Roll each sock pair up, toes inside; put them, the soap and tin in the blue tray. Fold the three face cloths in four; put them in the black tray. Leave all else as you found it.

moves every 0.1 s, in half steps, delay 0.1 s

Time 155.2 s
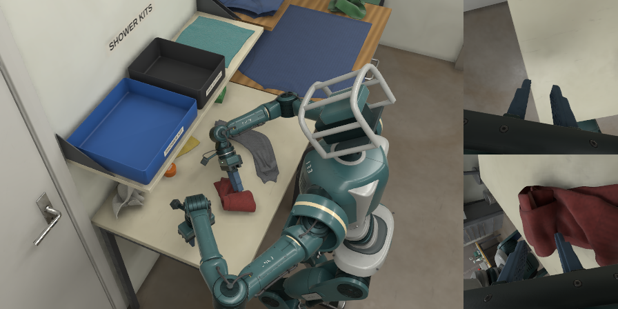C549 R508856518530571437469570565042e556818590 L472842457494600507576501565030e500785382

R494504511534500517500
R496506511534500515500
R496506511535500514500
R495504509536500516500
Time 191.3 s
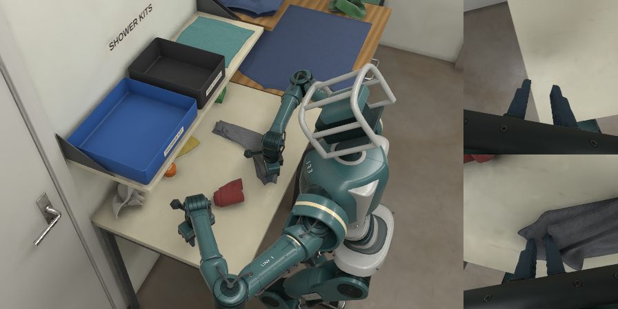C549 R536867540499600504484496599014e570804605 L473842457494600507576501565030e500784382

R502504499498500501497
hold
R502504499499500498497
hold
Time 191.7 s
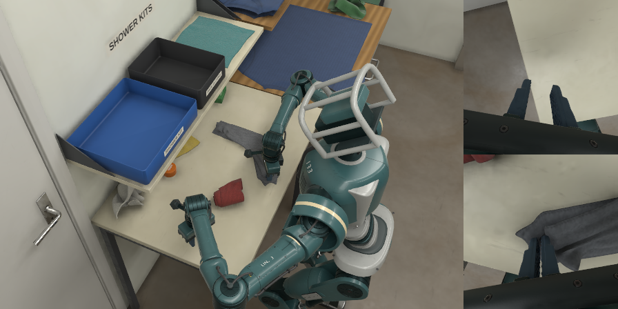C549 R536867540498600504484496599005e571804605 L473842457494600507576501565030e500784382

hold
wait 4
R500498500500500500500
R499494498
R501488497
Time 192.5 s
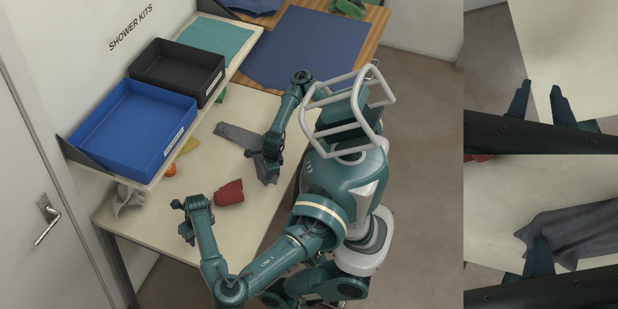C549 R537867540499600504484496599000e570804605 L473842457494600507576501565030e500784382

R503482496503500501500
R506486493507500501500
R509492487507498501500
R509498487506500499500
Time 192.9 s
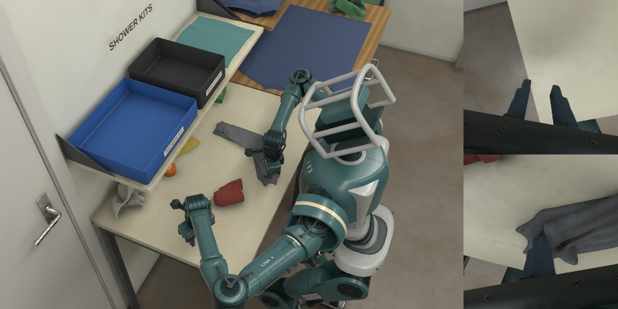C549 R537864539499600506484493599000e568803604 L473842457494600507576501565030e500784382

R506500489504500500500
hold
hold
hold
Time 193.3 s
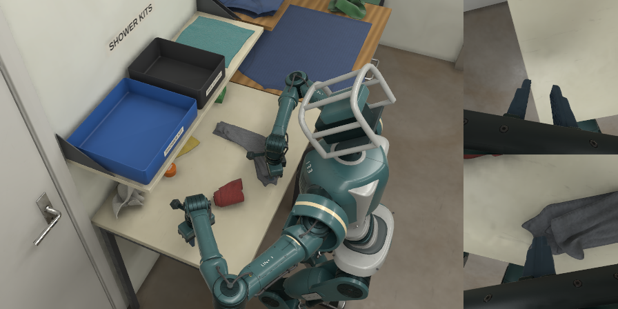C549 R538864537498600510484490598000e565804602 L472842457494600507576501565030e500784382

R502502499502500499530
R503504501
R501506502
R500508500500502500500
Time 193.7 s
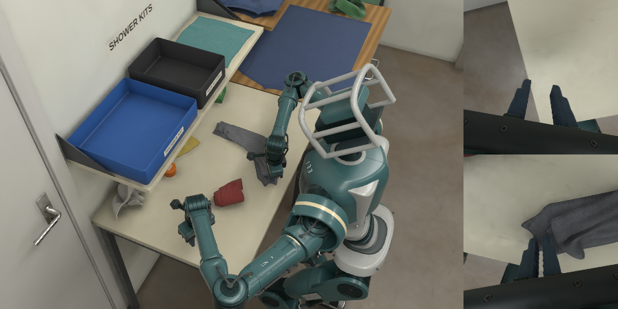C549 R539864537499599511484489598012e565804602 L472842457494600507576501565030e500784382

R500510500
R500508500
R500506500
R500506500
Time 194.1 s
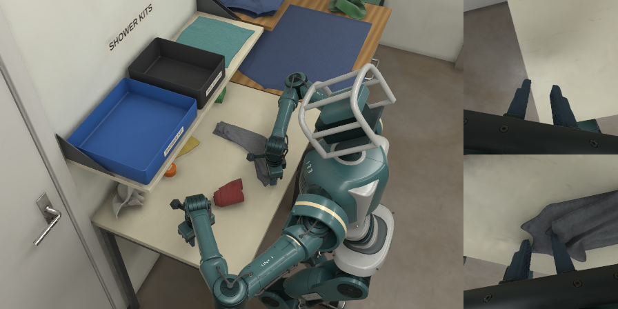C549 R539866537499599511485489598030e565805602 L473842457494600507576501565030e500784382

hold
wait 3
R498502501
R498506501
R500506500
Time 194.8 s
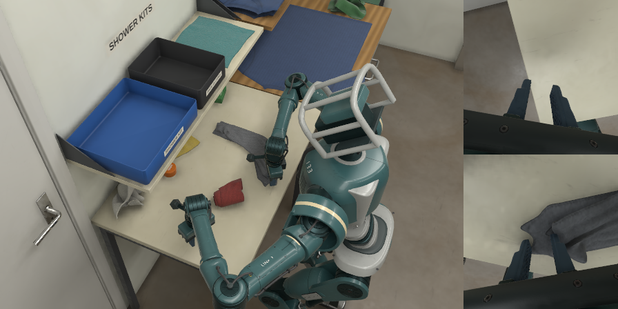C549 R539867537499599511485489598030e565805601 L473842457494600507576501565030e500784382

R500506500
hold
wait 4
R500506500500500500496
hold
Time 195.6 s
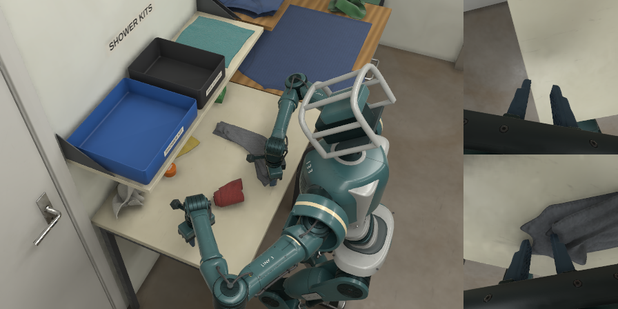C549 R538867537499599510485489598030e565805601 L473842457494600507576501565030e500784382

hold
R501504502500500500496
hold
R500504500500500500496
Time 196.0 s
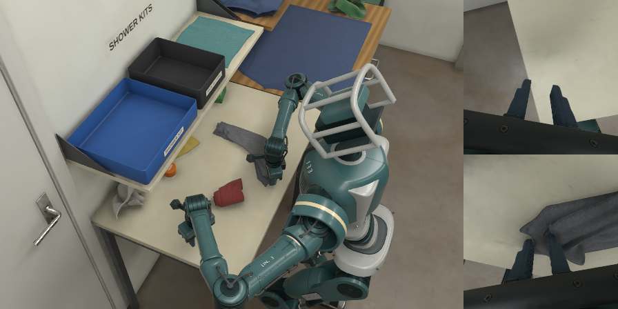C549 R538867537499599510484490598022e565806601 L473842457494600507576501565030e500784382

hold
R502506499500500500496
hold
R502504499500500500496
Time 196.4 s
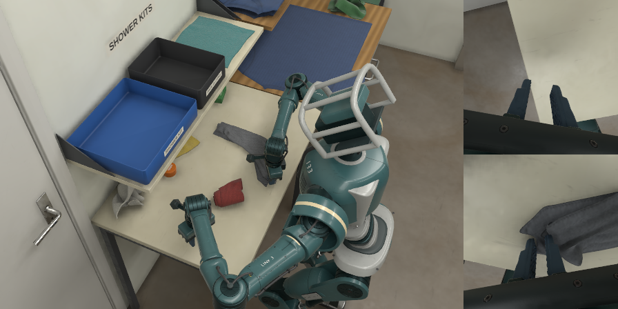C549 R538867537498599511485489598015e565806601 L473842457494600507576501565030e500784382

hold
R502506499499500498497
hold
R502506499499500498497
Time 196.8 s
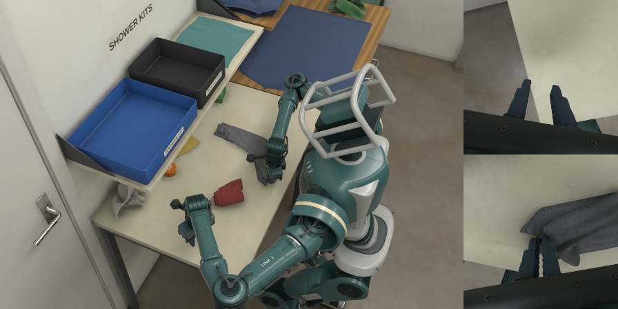C549 R538867537498599511485489598007e565806601 L473842457494600507576501565030e500784382

hold
R502504499
hold
R502506499
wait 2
R502500499493500499500 L515500513502504499500
R502492499486500498500 L531498530503510501500
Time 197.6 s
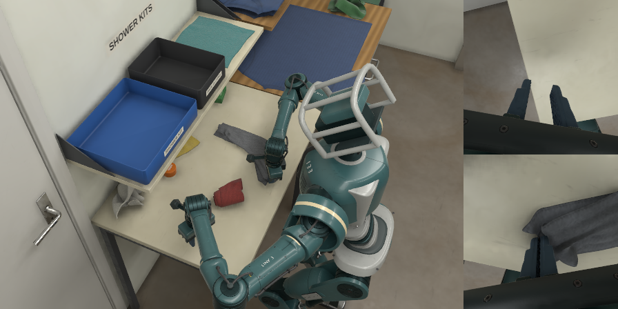C549 R538867537498599511485489598002e565806601 L473842457494600507576501565030e500784382

R500482500479500497500 L550496550504516503500
R500474500471498496500 L564496561504518503500
R499472503469498495500 L569498567505520502500
R501474506469500495500 L570498569507520501500
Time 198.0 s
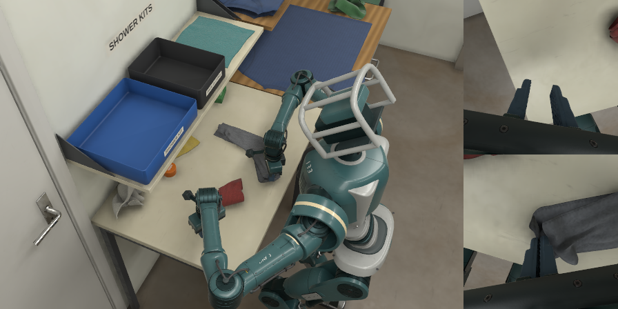C549 R538865537500600500484500599002e572804606 L480842464493599509581500558030e497784387

R498478510466500494500 L567500568508518503500e468486555
R498482514466500494500 L564502567508516503500e468486564
R495486518467500496500 L562502566508514503500
R495486518465500496500 L560502567508514503500
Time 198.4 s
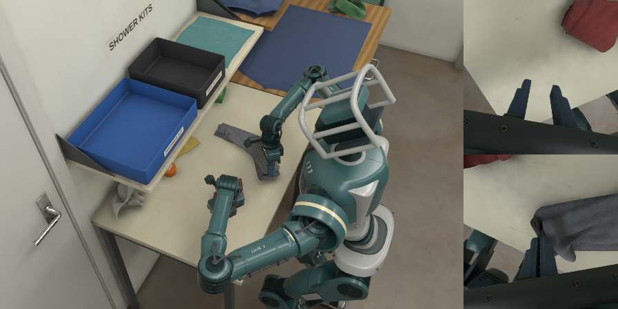C549 R538859539505596473485527595002e585803611 L496842481492599515589500545030e490782398

R496488520464500495500 L560504567508516503500
R495488522466500494500 L561504569508516503500
R496492524467500496500 L561508573508514503500
R496496524470502496500 L560510576510514502500
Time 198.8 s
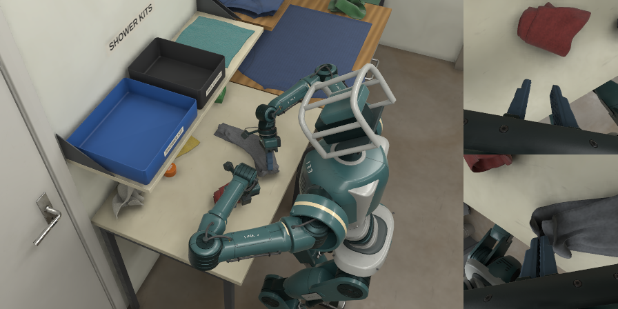C549 R538857543508588452486548586002e595804613 L508842493492598521593500536030e483782415

R495500527471502496500 L559512579510514502500
R495504527473500495500 L556514578510512502500e496508597
R495506527476500496500 L555516580510512502500e503508596
R495506527479500497500 L551516582510512502500
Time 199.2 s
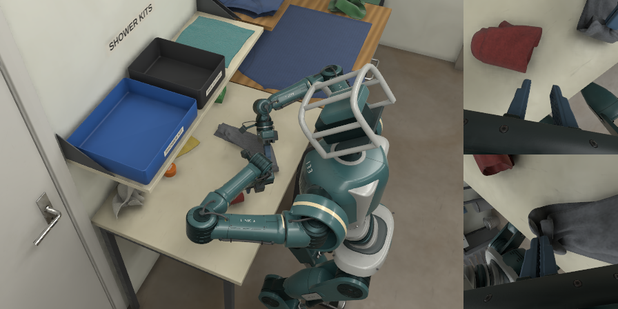C549 R537856549511573432489568572002e600805613 L522845512493596528597500526030e481784437

R496510524481500498500 L546518584507510501500
R496514524486498498500 L540518585504508500500
R495516522488500499500 L533522586503506501500
R496516520490500498500 L531522585
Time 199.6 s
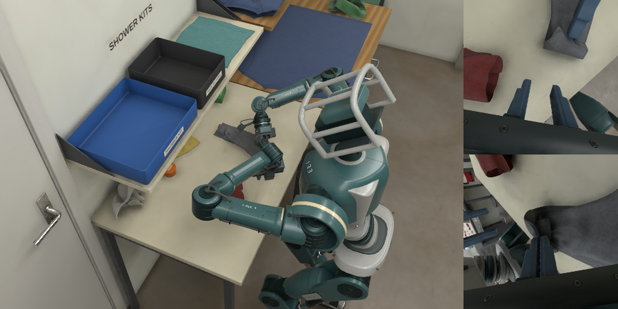C549 R536858555512563423490578562002e601808613 L532849530494594533598500519030e484787457

R499514516 L524518570500504500500
R499510512497500499500 L515514551
R499506507 L507508525
hold
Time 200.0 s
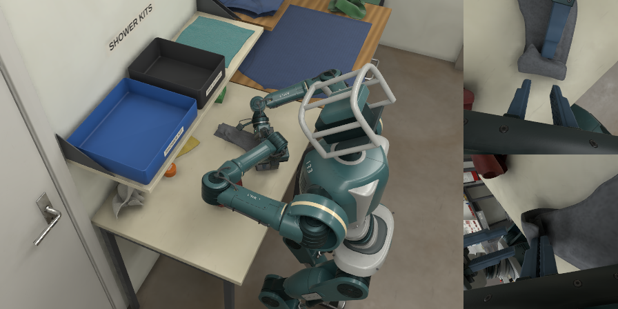C549 R535861558513559420491581558002e600810612 L537853545495594533599500516030e490790471

hold
hold
hold
L498500501
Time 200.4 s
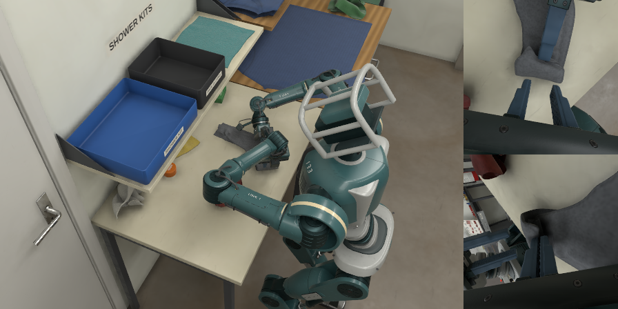C549 R535861558513558420491581558002e600810612 L537853546495594533599500516030e491791472

L497502504
L497504508497500499500
L498506510
L498506510496500500500
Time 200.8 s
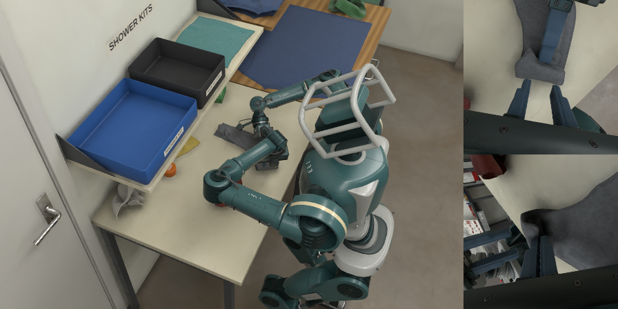C549 R535861558513559420491581558002e600810612 L537854547495594532599500516030e491791473

L497506508496500500500
L497506508
L497506508497500499500
L500506509496500500500
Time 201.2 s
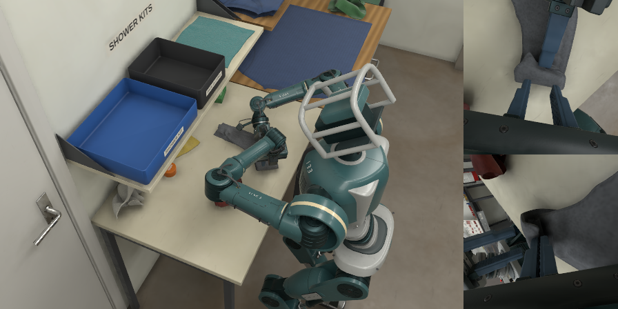C549 R535861558513559420491581558002e600810612 L536855549495595530599500516030e492791474

L498506510496500500500
L498506510
L497506508497500499500
L500508504
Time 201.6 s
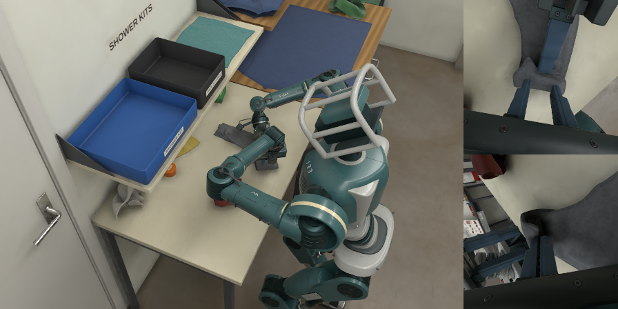C549 R535861558513559420491581558002e600810612 L536856551496596528599500516030e494792476

L499510503
L499512503
L499512503498500501500
L501512502
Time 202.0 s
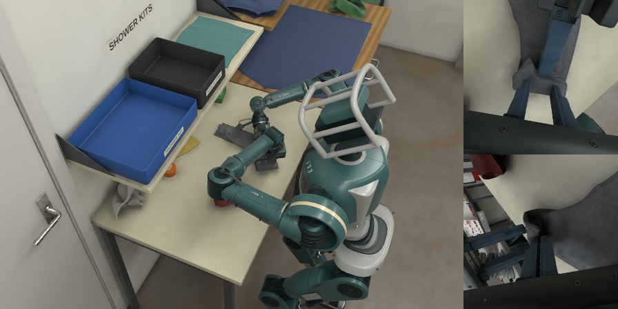C549 R535861558513559420491581558002e600810612 L535858552496596527599500516030e494793477

L500512500
L498512501
L498512501
L500512500
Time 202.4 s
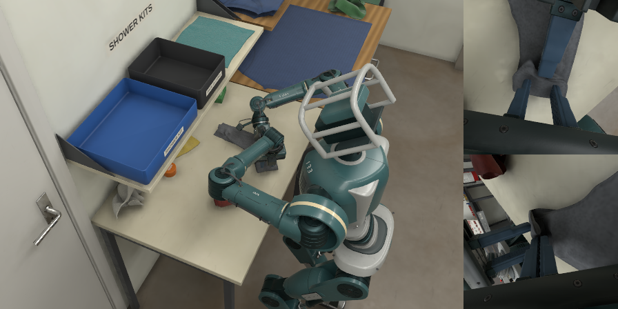C549 R535861558513559420491581558002e600810612 L535861552496596526599500516030e495794478

L500512500
L500508500
hold
hold
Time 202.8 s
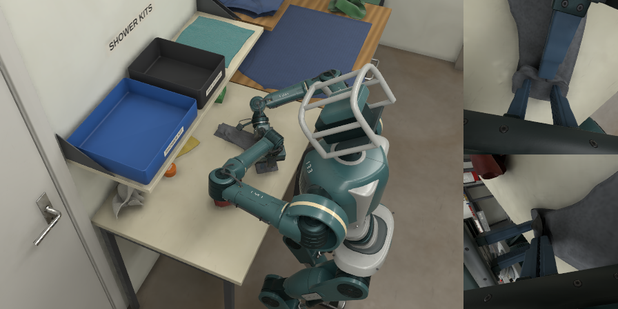C549 R535861558513559420491581558002e600810612 L535863552496596526599500516030e495795478

L500502500
L500504500
L501504502
L501506502
hold
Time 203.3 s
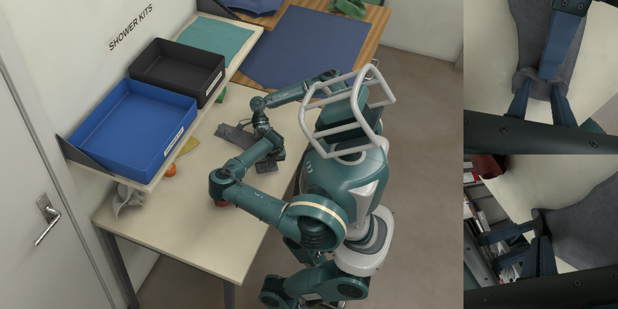C549 R535861558513559420491581558002e600810612 L535863552496596526599500516030e495796478

L500506500
hold
L501506502
L499506503
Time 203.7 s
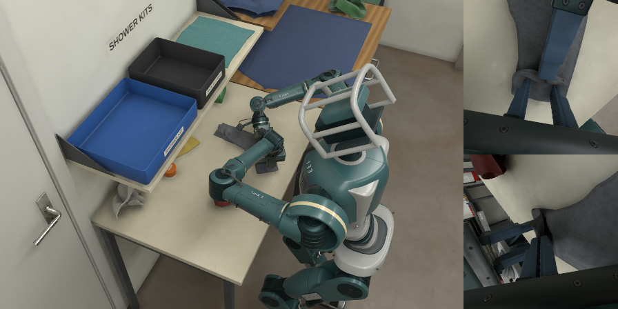C549 R535861558513559420491581558002e600810612 L535864552496596526599500516030e495796478

hold
L500506500
L500508500
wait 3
R499496498498500501514
R500494496
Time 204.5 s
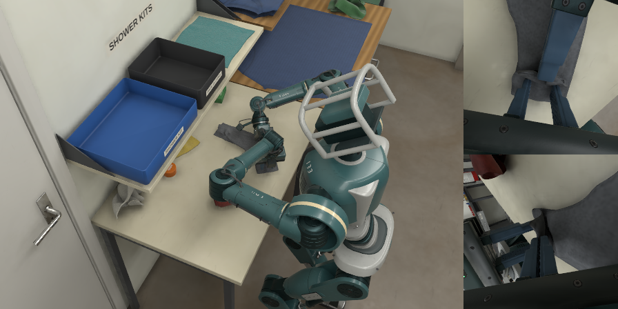C549 R535861558513559420491581558002e600810612 L535864552496596526599500516030e495796478

R501494497
hold
hold
hold
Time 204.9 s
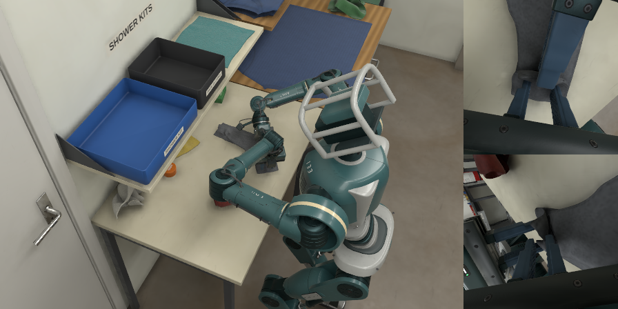C549 R535860558513558420490581557016e600810612 L535864552496596526599500516030e495796478

R497502508506500499500
R495502518513500500500
R494500529519500502500
R495498536524500504500
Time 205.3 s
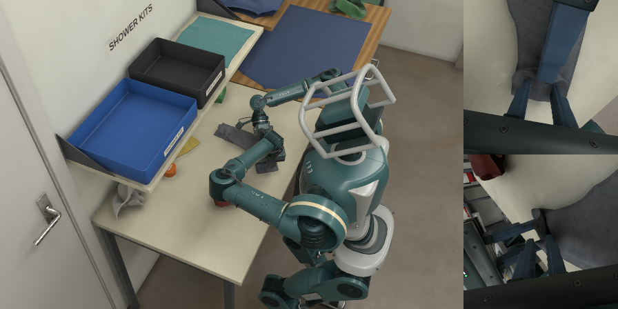C549 R535860560513563423490578562016e600809613 L535864552496596526599500516030e495796478

R496494533529500504500
R497488526529500504500
R496480515529500504500
R499476507529500504500
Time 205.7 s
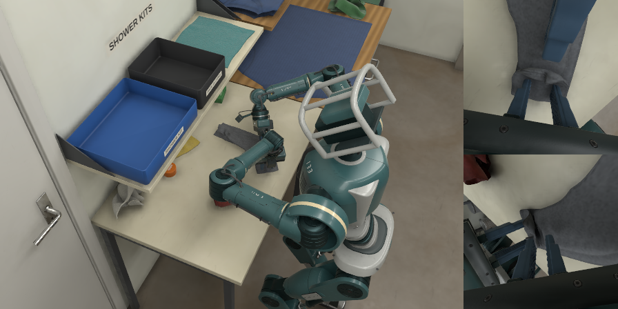C549 R534858567510577438488563577016e601805614 L535864552496596526599500516030e495796478

R499480503523500502500
R501486502516500501500
R500492500510500502500
hold
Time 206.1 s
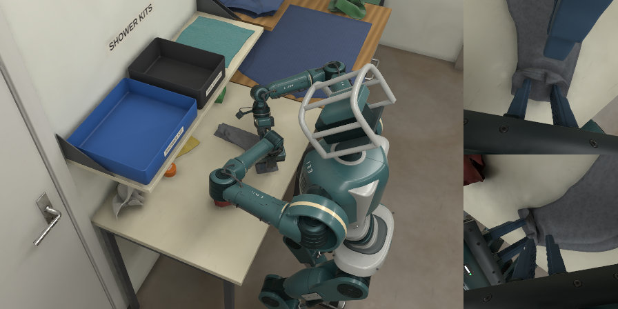C549 R533854567508586450487550585016e601801614 L535864552496596526599500516030e495796478

hold
hold
L500498500
L499494498
L501486497497500499500
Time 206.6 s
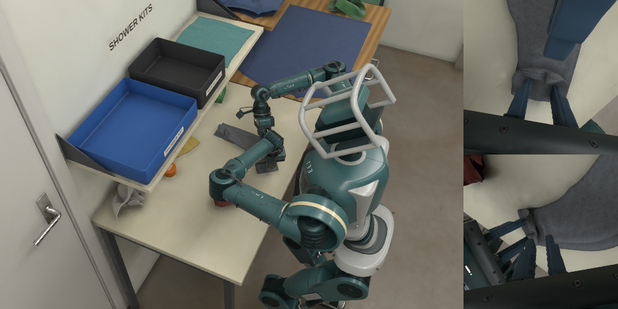C549 R533854567508587451487549586016e601801614 L535864552496596526599500516030e495796478

L500476496
L502472495
L501472493
L499478494
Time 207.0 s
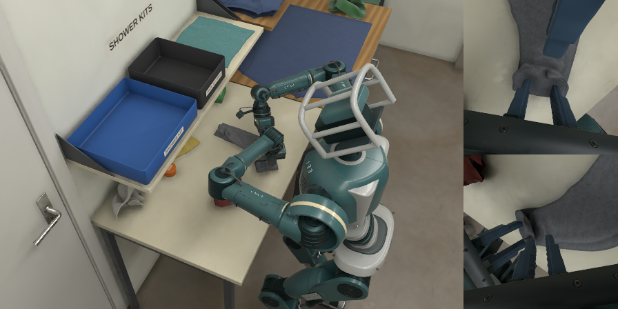C549 R533854567508587451487550586016e601801614 L536860551496597525599500516030e495794478

L498484496
L502492499
hold
hold
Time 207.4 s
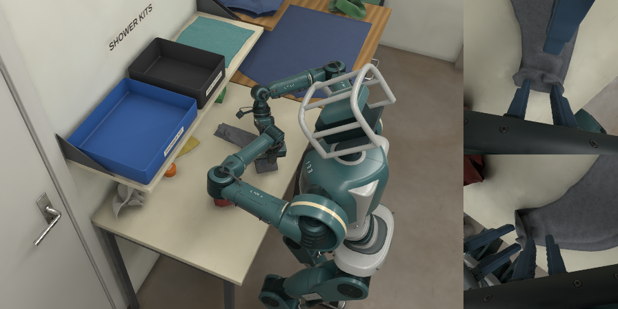C549 R533854567508587451487550586016e601801614 L536856550496597525599500516030e494791477

hold
R498498501502498499524 L495492480500496500500
R499496503504498500500 L490484459500494500500
R498492501507500501500 L483474435500490500500
